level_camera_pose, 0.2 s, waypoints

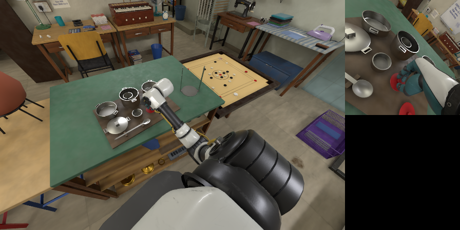R -114 555 490, 0 100 0, -72 0 70, 9, tips 15 30 124, 24 54 126, 6 53 125, -10 40 66, -21 39 59. Base. Camera 586, 2 79 62, 100 -3 0
R471639372500600500428500570009t500500500i500500500m500500500r500500500l500500500 B500500500

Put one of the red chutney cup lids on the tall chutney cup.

R471639372500600500428500570000t501509498i499498498m500499498r500500499l500501499
